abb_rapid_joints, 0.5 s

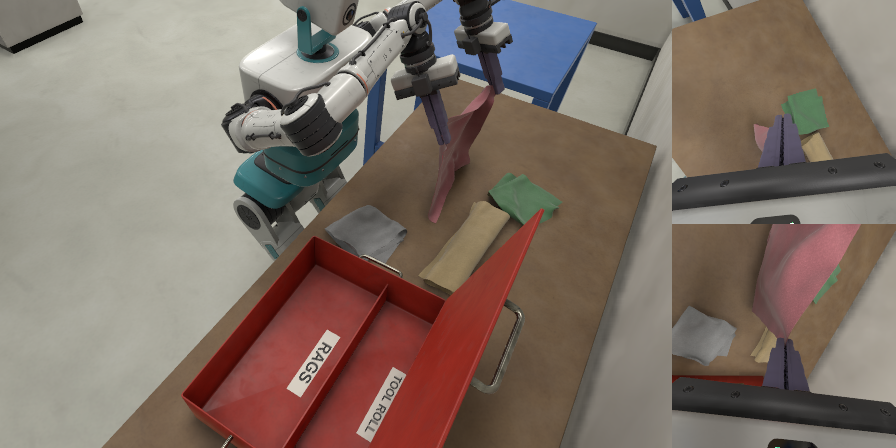R joints 123 17 -80 102 98 -99 -22, 429 -16 261, 47 2 -88, 83 31 45, 2. L joints 135 46 -97 112 100 -102 -48, 446 236 261, 43 19 -88, 86 -38 34, 2. Torso joints 287. Base. Camera 704 -803 904, -38 53 -76, 81 59 1
T_ROB_R: MoveAbsJ [123.3,17.2,-79.6,102.3,97.6,-99.2,-21.9], vmax, fine, tool0;
T_ROB_R: g_MoveTo 1.9;
T_ROB_L: MoveAbsJ [135.4,46.3,-96.6,111.9,100.3,-101.9,-47.9], vmax, fine, tool0;
T_ROB_L: g_MoveTo 1.9;
Set_torso [286.6];
Set_base [0.0,0.0,0.0];

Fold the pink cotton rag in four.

T_ROB_R: MoveAbsJ [124.6,15.9,-80.9,96.3,91.6,-98.4,-22.3], vmax, fine, tool0;
T_ROB_R: g_MoveTo 0.1;
T_ROB_L: MoveAbsJ [135.3,40.9,-97.7,104.3,93.7,-102.4,-42.8], vmax, fine, tool0;
T_ROB_L: g_MoveTo 2.5;
Set_base [-0.1,0.0,0.0];
